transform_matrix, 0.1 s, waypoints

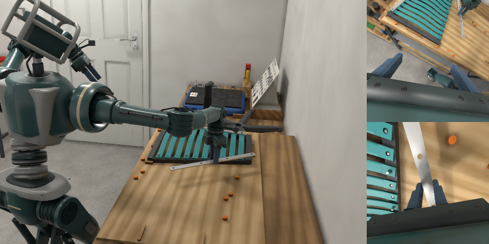R 366 -572 881, 0 0 -100, -70 -71 0, 23. L 323 -37 1160, 26 -54 -80, -86 -51 7, 110. Base. Camera -1011 -1003 1641, 85 36 -38, 40 -92 3
right matrix: 0.713 -0.702 -0.002 0.366 -0.702 -0.713 -0.004 -0.572 0.001 0.004 -1.000 0.881; gripper: 0.023
left matrix: 0.440 -0.860 0.258 0.323 -0.670 -0.506 -0.543 -0.037 0.598 0.067 -0.799 1.160; gripper: 0.110
base: 0.000 0.000 0.000

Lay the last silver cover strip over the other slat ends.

right matrix: 0.529 -0.849 -0.002 0.406 -0.849 -0.529 0.000 -0.519 -0.001 0.001 -1.000 0.882; gripper: 0.000
left matrix: 0.440 -0.860 0.258 0.323 -0.670 -0.506 -0.544 -0.036 0.598 0.067 -0.799 1.160
base: 0.000 0.000 0.001
